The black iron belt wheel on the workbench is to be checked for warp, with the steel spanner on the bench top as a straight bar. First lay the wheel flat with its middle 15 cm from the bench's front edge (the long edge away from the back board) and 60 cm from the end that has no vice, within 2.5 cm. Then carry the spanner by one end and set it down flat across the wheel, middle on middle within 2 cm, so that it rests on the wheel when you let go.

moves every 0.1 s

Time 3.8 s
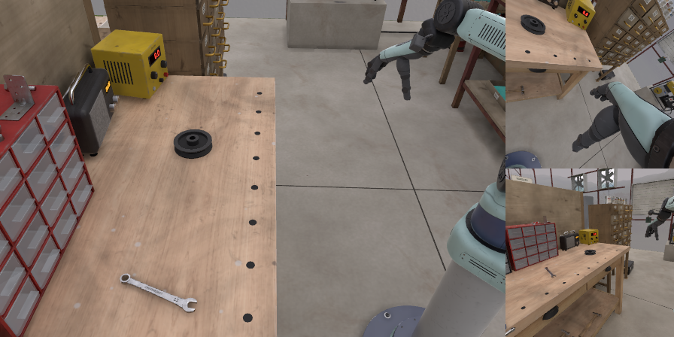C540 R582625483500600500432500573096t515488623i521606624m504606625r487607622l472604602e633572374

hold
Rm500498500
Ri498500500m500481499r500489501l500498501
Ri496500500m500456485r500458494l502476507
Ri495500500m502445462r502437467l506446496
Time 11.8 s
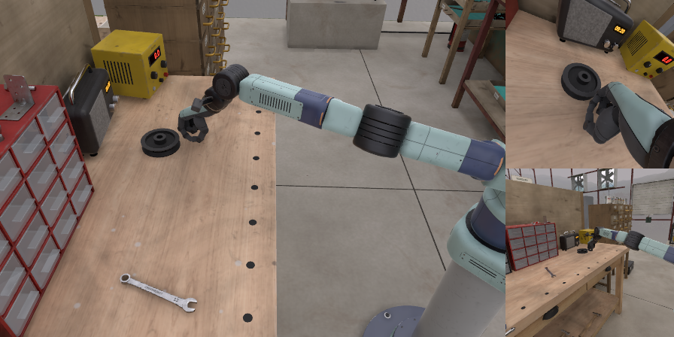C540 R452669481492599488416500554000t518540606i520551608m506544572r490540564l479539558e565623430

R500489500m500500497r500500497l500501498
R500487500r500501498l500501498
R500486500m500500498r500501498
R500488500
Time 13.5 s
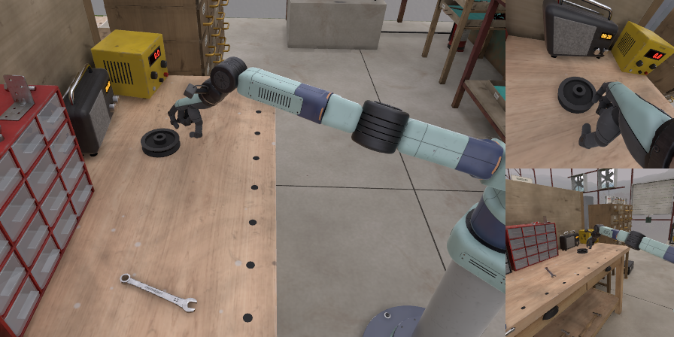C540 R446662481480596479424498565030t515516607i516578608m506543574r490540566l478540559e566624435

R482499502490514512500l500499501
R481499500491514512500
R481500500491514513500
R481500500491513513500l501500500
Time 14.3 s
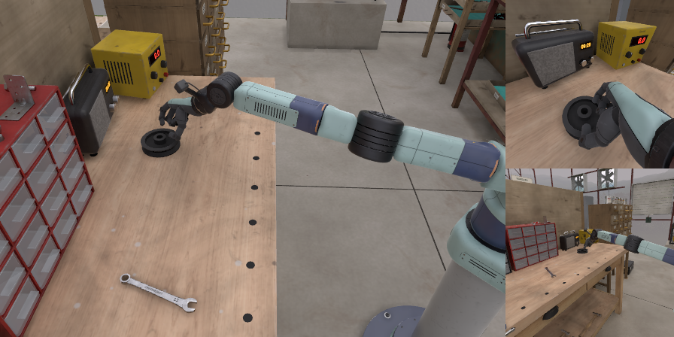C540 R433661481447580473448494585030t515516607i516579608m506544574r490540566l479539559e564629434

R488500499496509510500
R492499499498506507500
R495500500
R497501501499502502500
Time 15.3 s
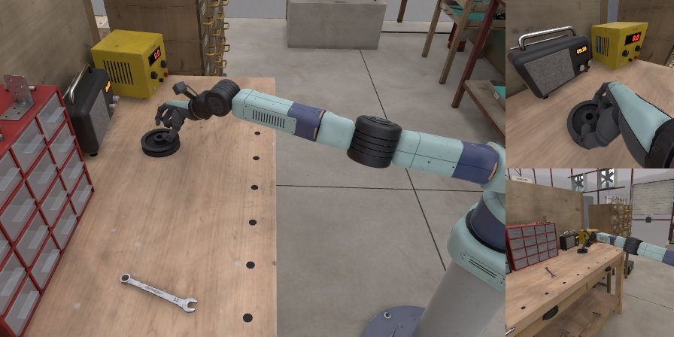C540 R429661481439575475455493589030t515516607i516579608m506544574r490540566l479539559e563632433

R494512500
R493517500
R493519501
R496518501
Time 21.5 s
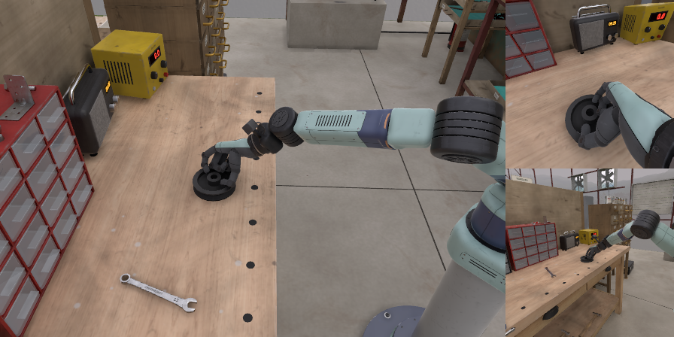C540 R471668438454576454429499570031t516515607i516579607m506543572r490540563l479538558e586595390

R500489497r500501508l500501506
R500479493499498500500m500500501r500500505l500500502
R500474482501496499500t499495509i499508514r500500502l500501498
R500479468503493497500t500487516i499521518r500501498l500500496
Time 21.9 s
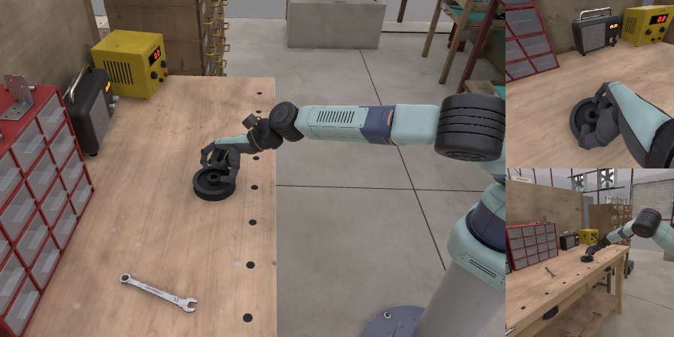C540 R471663437455576453427500569033t516514610i515581612m506543574r490541571l479539563e588593390

R500488452505491495500t499476514i500524512r500501497l500500498
R500496439507489494500t498479507l500500499
R500500430508487494500t501487500i501505499r500500498l500500499
R500501426509486494500t500495499
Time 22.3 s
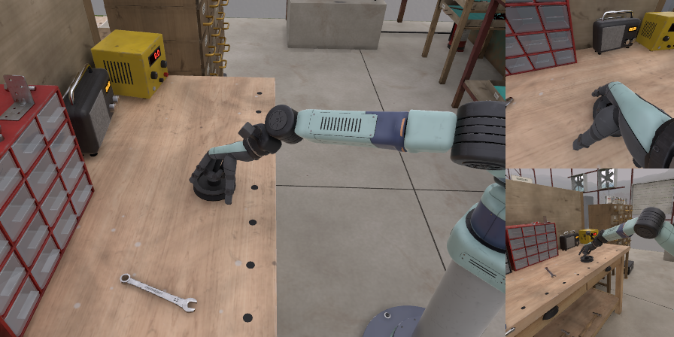C540 R471660419465581454420500560070t515489623i515605624m506543574r490541568l479539560e592594382

R500502425510485494500r500499499
R500501424510485494500r500499499
R500502424510486494500r500499499
R500502424510486495500
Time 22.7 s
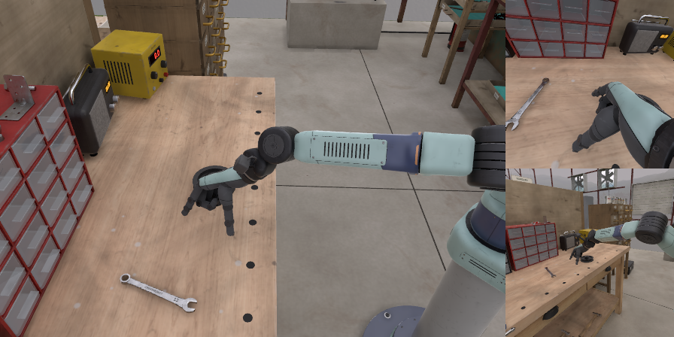C540 R471661395478588458411500546072t515488623i515605624m506543574r490540567l479539559e596598372

R500502424510486495500
R500502424511486496500
R500502426511486496500
R501502430510487497500
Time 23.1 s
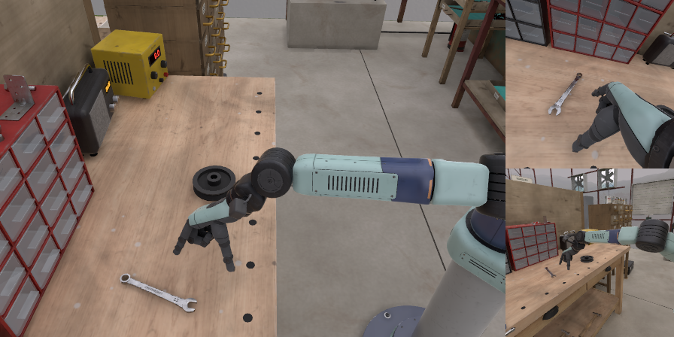C540 R471662371489594467405500532072t515488623i515605624m506543574r490540567l479539559e598605364

R501502439508488498500
R501501451507490498500
R500501464505493499500
R500501478
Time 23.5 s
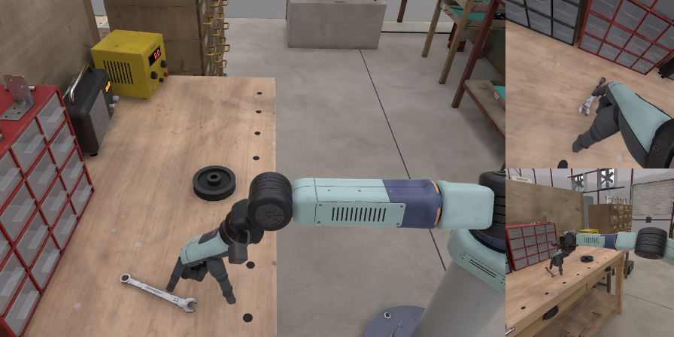C540 R472662353495597474402500520072t515488623i515605624m506543574r490540567l479539559e598610361

R500500488501498500500
R500500494
hold
hold
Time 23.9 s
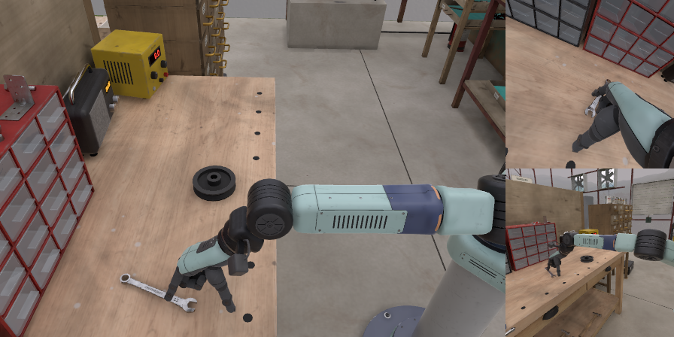C540 R472662350495597475402500518072t515488623i515605624m506543574r490540567l479539559e597611360

hold
R500504500
R500509500
R500518500
R500523500
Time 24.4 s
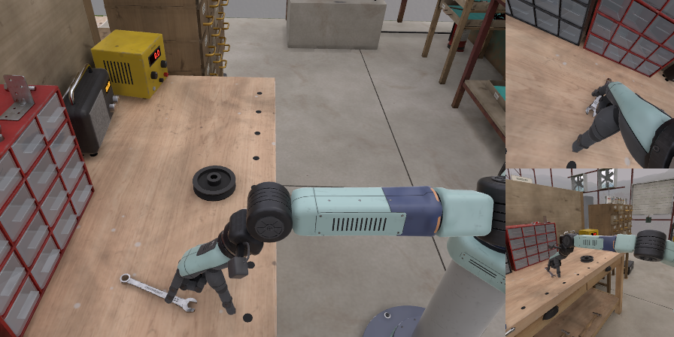C540 R472665350496597475402500518072t515488623i515605624m506543574r490540567l479539559e597612360

R501522502
R502516505
R505510513
R508505520
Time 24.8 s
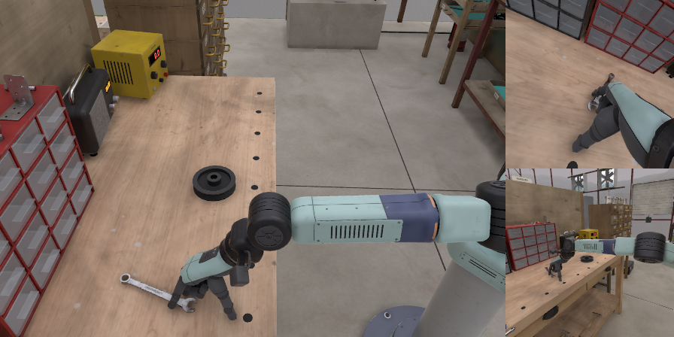C540 R472671351495597475402500518072t515488623i515605624m506543574r490540567l479539559e598613359

R510501527
R511500532
R509500535
R506500536
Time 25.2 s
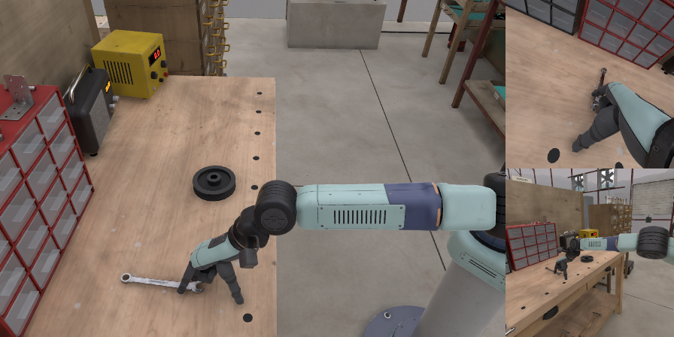C540 R475671361495597475402500518072t515487623i516605624m506543574r490540567l479539559e600608360

R502500536
R498500536
R496500533
R495500528
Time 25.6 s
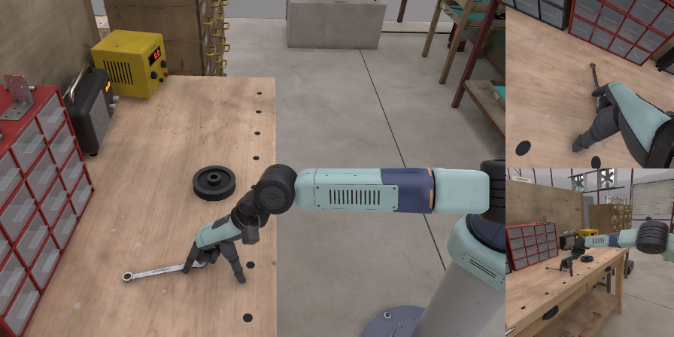C540 R476671372495597475402500518072t515487623i516605624m506543574r490540567l479539559e598605364

R496500520
R497499514
R499496507
R499490504t500506502i499495502
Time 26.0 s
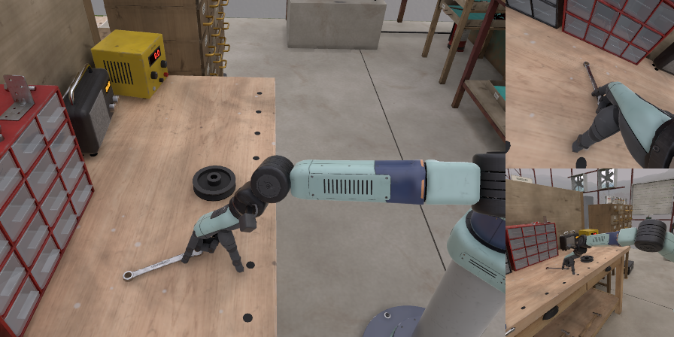C540 R475671378496597475402500518072t515487623i516605624m506543574r490540567l479539559e596604367

R499482501t500512501i499489501
R499476501500501500500i500489501
R498478500500504500500t500511499i500488495
R496484501500507500500t500509495i500488489
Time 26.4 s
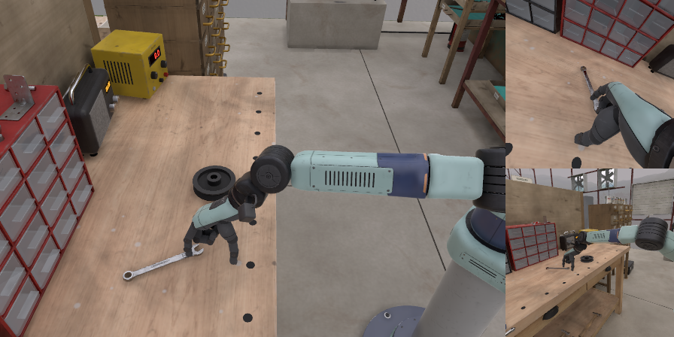C540 R474665378495597475402500519052t515500624i515591624m506543574r490540567l479539559e597602367

R493492502500512500500t500512488i501487483
R491498503499517500500t500511484i501489487
R489501503499521500500t501510487i502490493
R488502503499523501500t501511493i500497499
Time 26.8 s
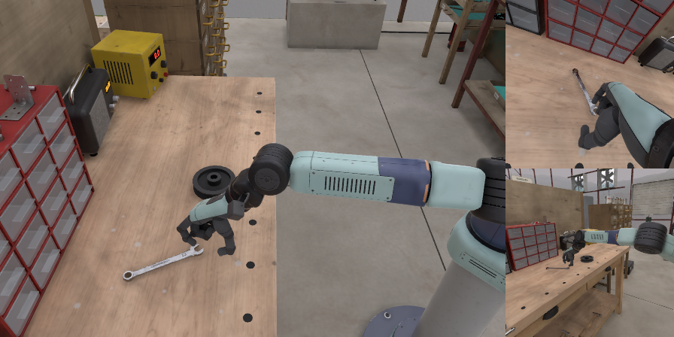C540 R471663379491597476406500535029t516515609i516575608m506543574r490540567l479539559e596607364

R487503504499524501500t500504499i500499500
R487503504499524501500t500507498i501491497m500500499r500500498l500500499
R486503505499525501500t500500499i500497500m500500501r500500499l501500500
R486503504499525501500t501502499
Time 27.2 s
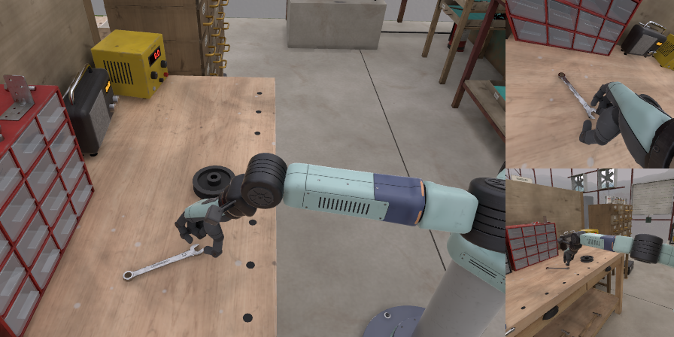C540 R467663381484596478419500559017t516523606i517568606m506543574r490540565l479539559e594616361

R486503504499525501500t501503499i501496499m500500499r500500499l501500500
R486503503499524501500t500501500i500501500m500501500r500500501
R487503504499523501500
R489503504499521501500m500500501r500500501l500500501
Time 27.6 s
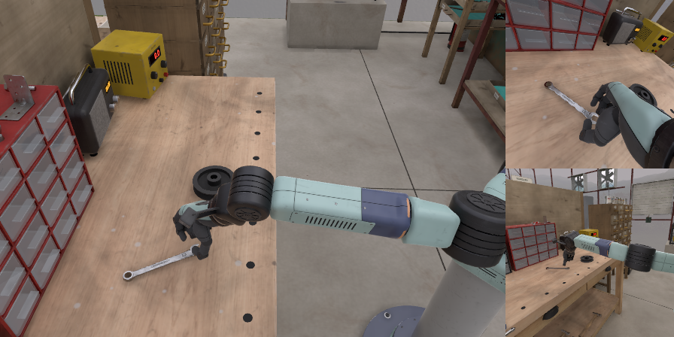C540 R462664382478596482438500579017t517524606i517569607m506544574r490540566l479539559e588625363

R491502503500517501500
R493501502500513501500
R495501501500509500500
hold
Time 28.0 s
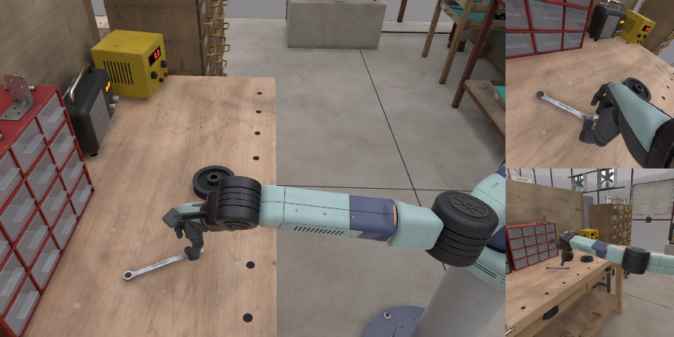C540 R460665383474596486452500588018t517524606i517570607m506543575r490540566l479539560e584630366

hold
R499500501500501500500
hold
hold
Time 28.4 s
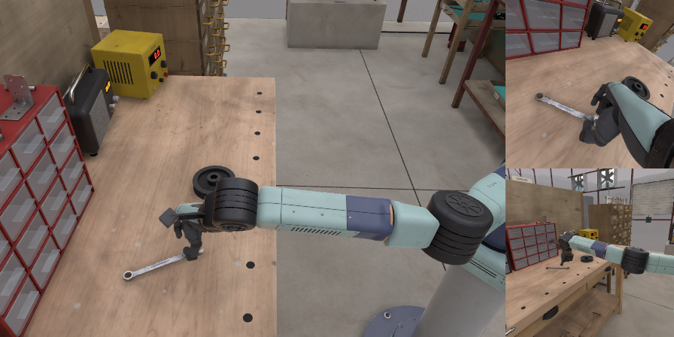C540 R459665383474596487454500589018t517524606i517570607m506543574r490540566l479539560e583630368

hold
R501503501
R502507502
R504516504
R505522505e507503491
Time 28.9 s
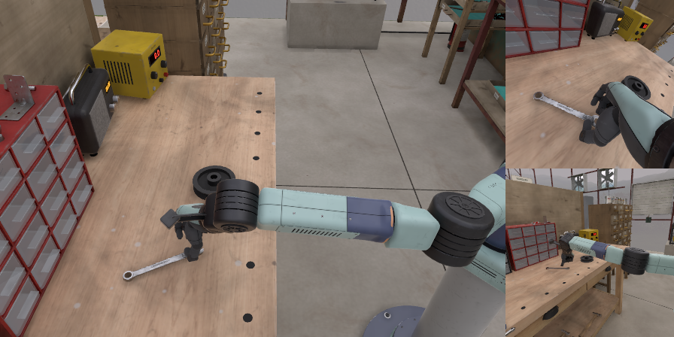C540 R459666384474596487454500589018t517524606i517570607m506543574r490540566l479539560e583631366

R504525504e506501493
R502523502e504497496
R501517500e502496499
R500512500e501496500
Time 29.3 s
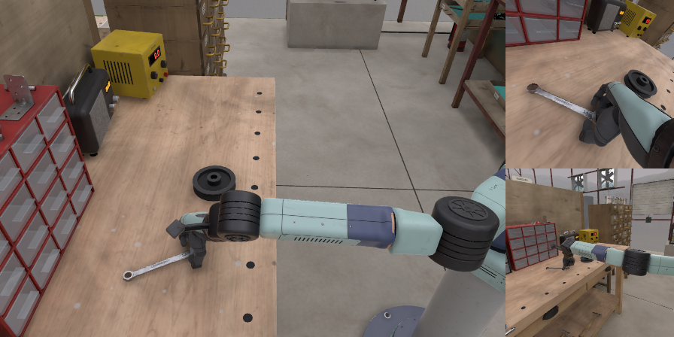C540 R460674385474596487454500589018t517524606i517570607m506543574r490540566l479539560e585631365

hold
hold
hold
Rt501504501i500496501
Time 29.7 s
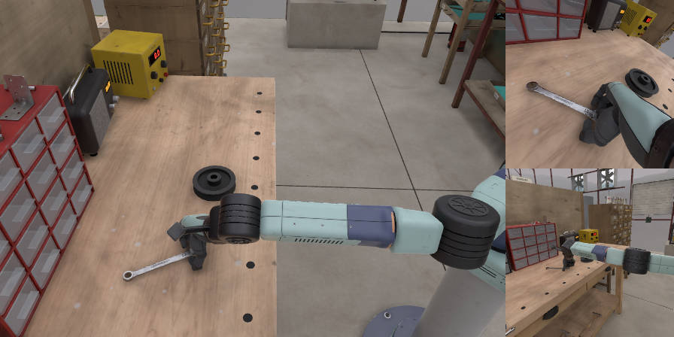C540 R461675385474596487454500589018t517524605i517570607m506543574r490540566l479539560e585630365

hold
Ri501496501
Ri500495500
Rt500502500i501495500
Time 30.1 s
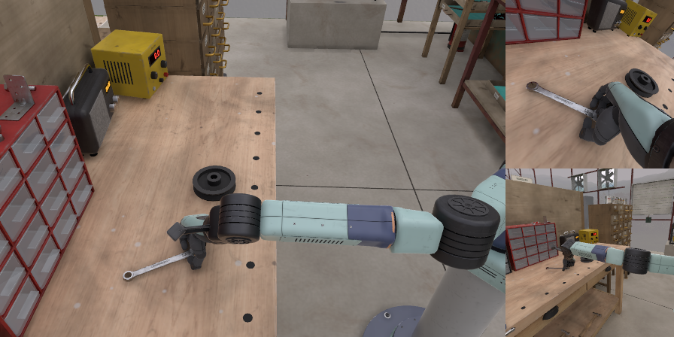C540 R461675385474596487454500589012t518527606i518565608m506543574r490540566l479539560e585630365

Rt500502500i501495500
Rt500503500i501495500
Rt500504500i500495500
Rt500504501i500495501
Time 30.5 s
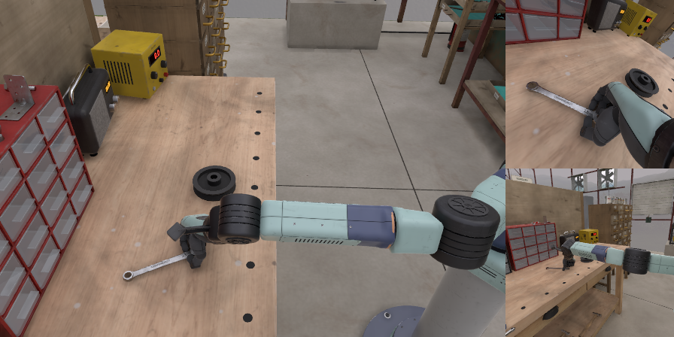C540 R461675385474596487454500589006t518530606i518559608m506543574r490540566l479539560e585630365

Rt499504501i500496501
Rt500502499i501498499m500500499r500500499l500500499
Rt500503498i501497497m500500497r500500497l500500498
Rl500500497
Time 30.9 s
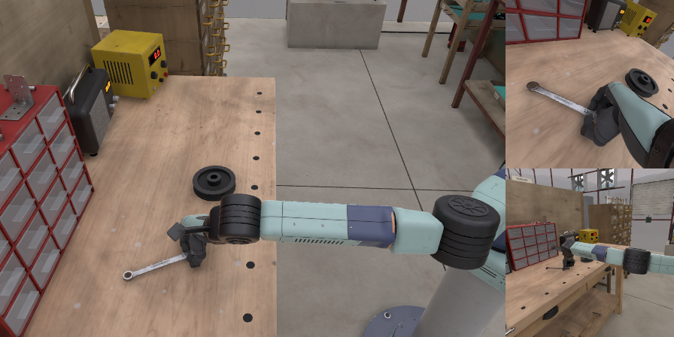C540 R461675385474596487454500589005t518532606i519559607m507543572r490540565l479539558e585630365

R500500501499501502500m500500497r500500497
R500496501498501503500t499501499m500500497l500501498
R500490501496501506500
R500484501495500509500r500501498
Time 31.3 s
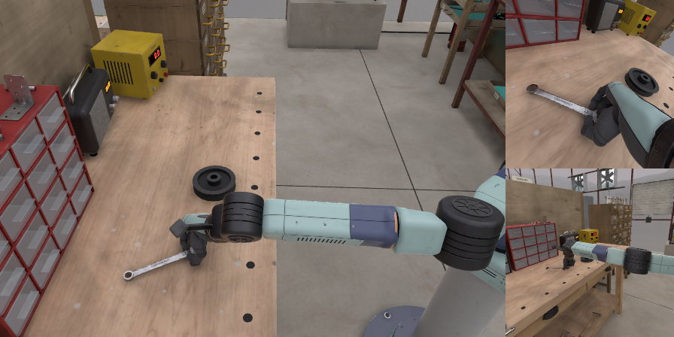C540 R461674385471595485455500589005t518532606i519559607m507543569r490540562l478540556e586629364

R500478500493500513500t500502498i500496498m500500499l501500499
R500476500492500516500m500500497r500501497l500501498
R500474500491500518500t500501499
R501475500491500519500m500500497r500501498l500500498
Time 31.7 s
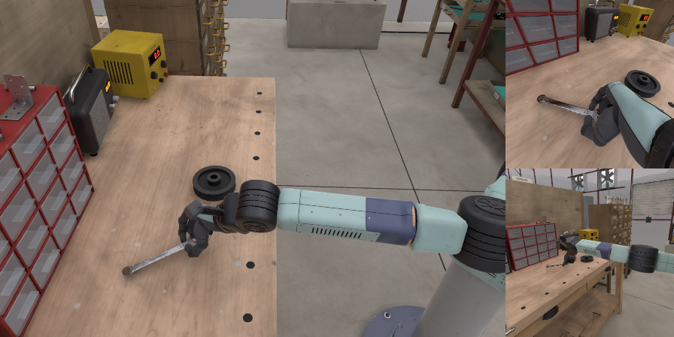C540 R460666384454586476455501589005t518531606i518559608m507544566r490541559l478541554e592624359

R501479500492500517500t500502499m500501498r500501498l500500498
R501483501494500513500t500504498i501495498m500501498r500501498
R500489501496500509500i501494497m500501498r499501498l500501498
R500493500497500505500t500505497i501493497r499501498
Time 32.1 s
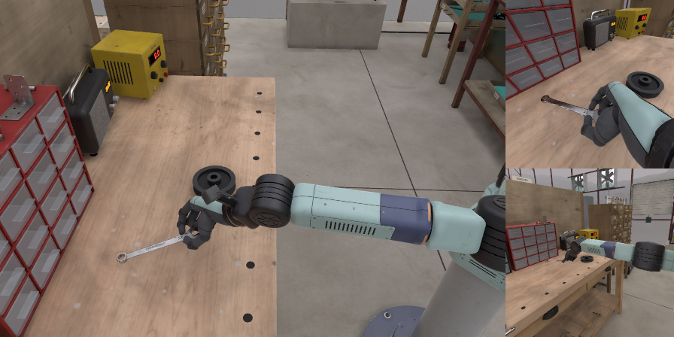C540 R459660384442576471455500589005t518532607i518559608m507545564r490543557l478542552e597620356

Rt500505496i502492496
R500499500t500506496m500500499
R500499500500500501500i502492495
hold
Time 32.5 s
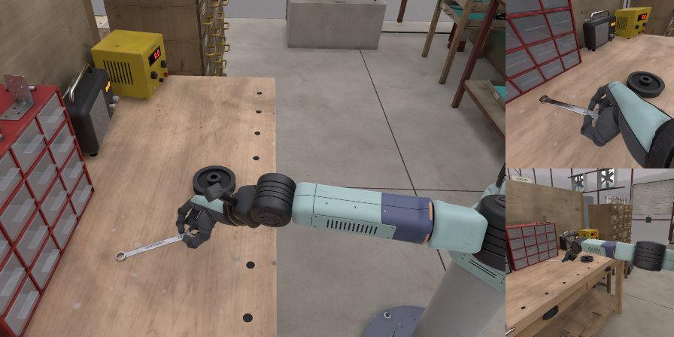C540 R459659384441575470455500589005t519532607i519559608m507545563r490543556l478542551e598620356

hold
hold
R502500504
R504500509
R507499519
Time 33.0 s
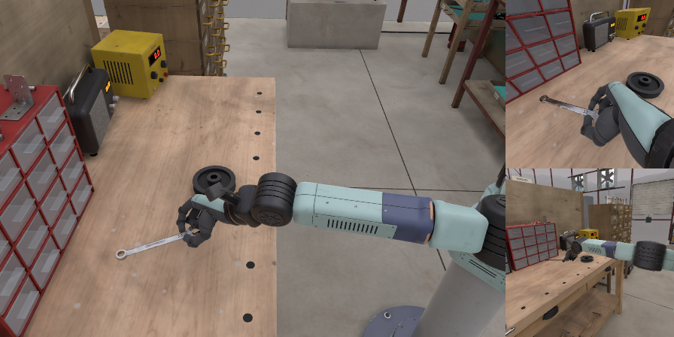C540 R460659385441575470455500589005t519532607i519559608m507545563r490543556l478542551e598619355

R511499529
R515498543
R519498553
R522498560
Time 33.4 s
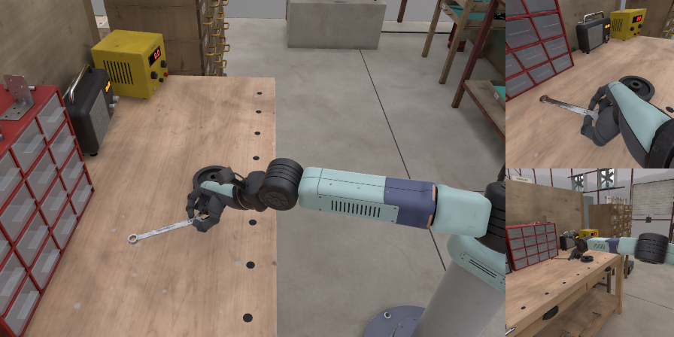C540 R463659395441575470455500589005t519532607i519559608m507545563r490543556l478542551e599612358

R523498563
R524498564
R524498565
R524497565499500500500
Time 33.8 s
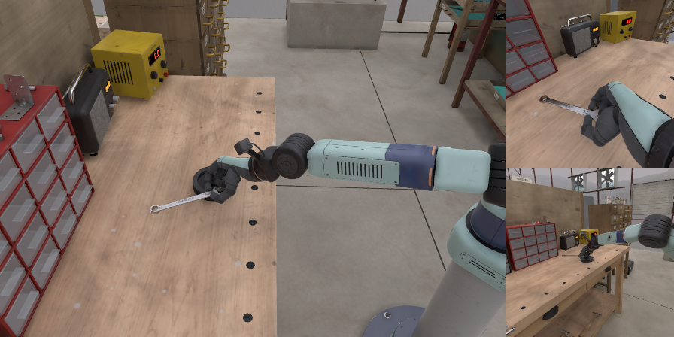C540 R472658418441575470455500589005t519532607i519559608m507545563r490543556l478542551e600597368

R524497564
R522498560e503454558
R520501553500500501500e503461557
R515508541e500473547
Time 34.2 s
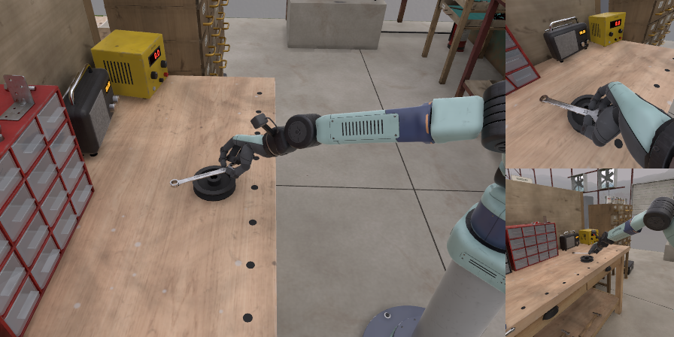C540 R479658437441574469455501589005t519532607i519559608m507545563r490543556l478542551e600583386

R510516528e497485536
R506522515e494495523
R503524507e492501514
R502519502e493504505
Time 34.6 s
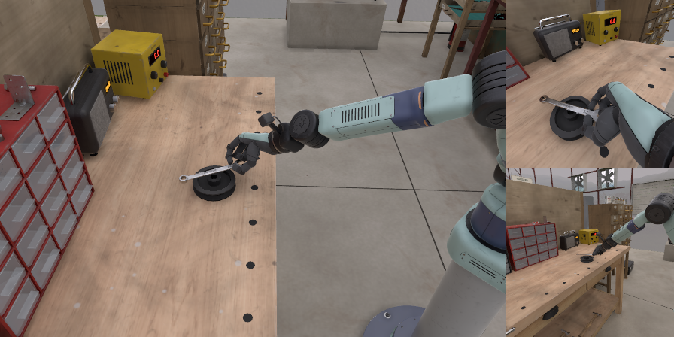C540 R482664445440574469455500589005t519532607i519559608m507545563r490543556l478542551e599579396

R500513500
R500507500
hold
hold
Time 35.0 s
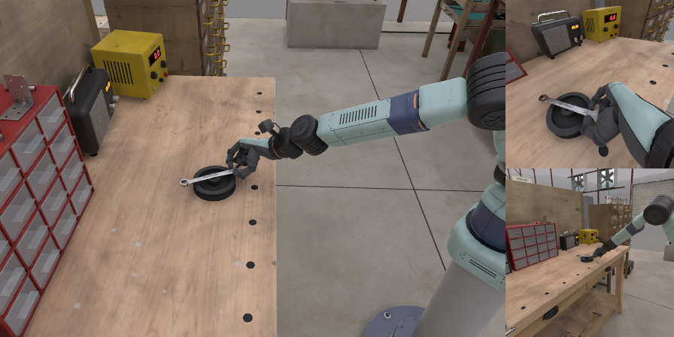C540 R482667445440574469455500589005t519532607i519559608m507545563r490543556l478542551e597580396

hold
hold
Rt499503498i500496498
Rt499500500i500499500
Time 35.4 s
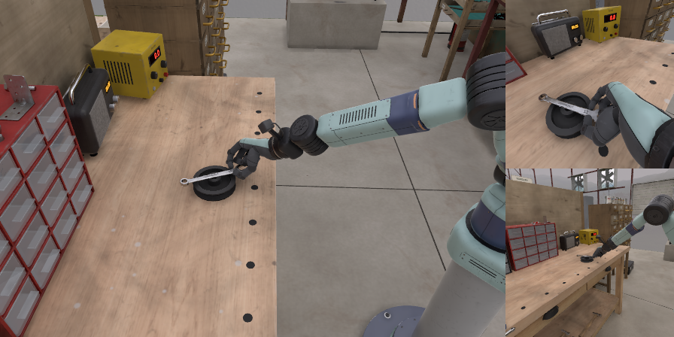C540 R482667445440574469455500589005t518532607i519559608m507545563r490543556l478542551e597580396

Rt500498500i500502500
Rt500495501i500504500
Rt499489500i499512500m500499503r500499502l500499501
Rt499491499i498512500m500499507r500500504l501498505
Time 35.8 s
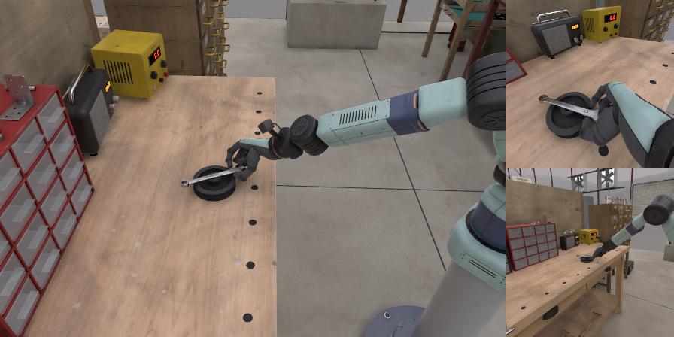C540 R482667445440574469455500589017t518524607i518567608m507544564r490542557l478541552e597580396

Rt498494499m500498507r500499504l500499503
Rt499498500m500500506r501497504l501498503
Rm500500505r500498504l501498503
Rr500498504
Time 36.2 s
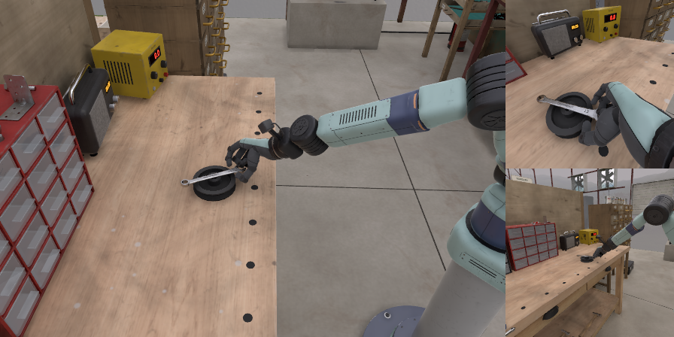C540 R482667445440574469455500589023t517521607i517573608m507543573r490540563l479538557e597580396

R500498500r500500502
R500494500r500500502l500500501e502501495
R500486500m500500501l500500501e504503486
R501476500e507504479
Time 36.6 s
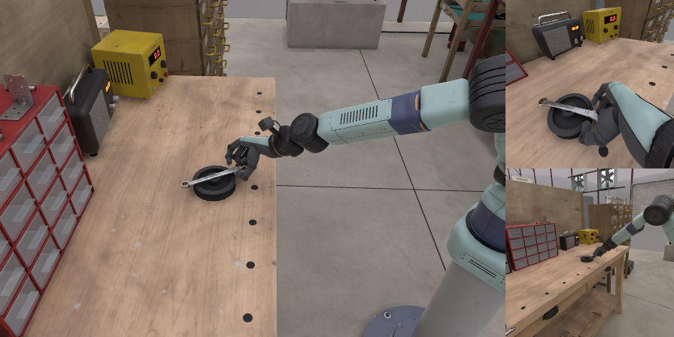C540 R482665445440574469455500589023t517521607i517573608m507543574r490540565l478538558e598580395

R505464500t498491506i498511508r500501501l501501501e513500477
R512454499t499486513i498520517e522493478
R519450498t499477516i499527514l500501501e528488481
R524452497t499476510e532485484
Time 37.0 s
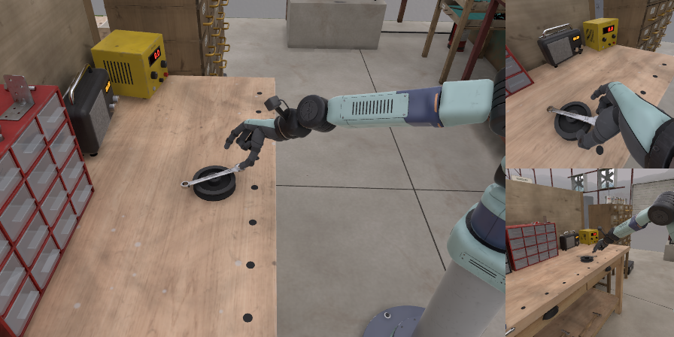C540 R486651444440574469455500589055t515501623i515599625m507543574r490541566l479539559e604579388

R523459497t502483503e530486488
R520467498t500493499i500504499
R514477498t500497499
R510485499
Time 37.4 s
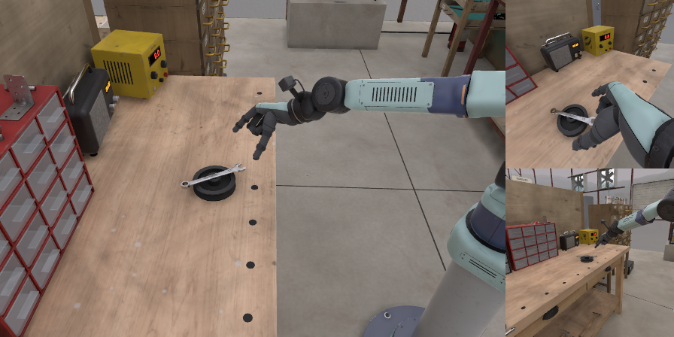C540 R492640443440574469455500589070t515489623i515605624m507543574r490541566l478539560e612575384

hold
hold
hold
R500499500
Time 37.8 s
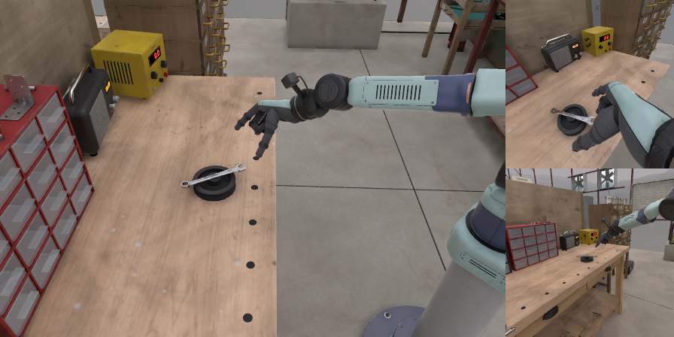C540 R493639443440574469455500589071t515488623i515605624m507543574r490541566l478539560e614574384

hold
hold
R500500500
hold
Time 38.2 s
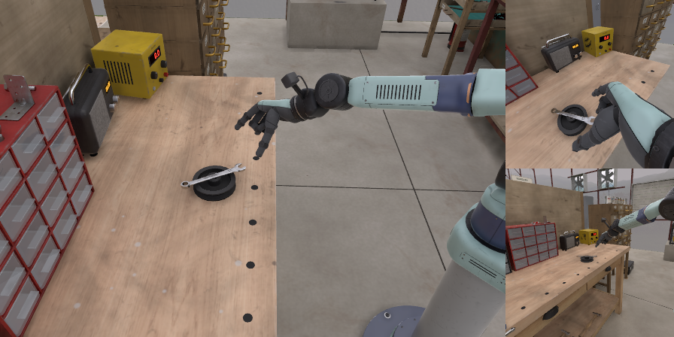C540 R493639443440574469455500589071t515488623i515605624m507543574r490541566l478539560e614574384

hold
hold
hold
hold
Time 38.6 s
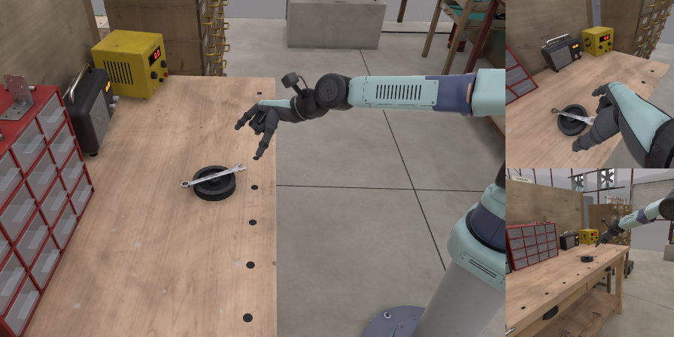C540 R493639443440574469455500589071t515488623i515605624m507543574r490541566l478539560e614574384

done
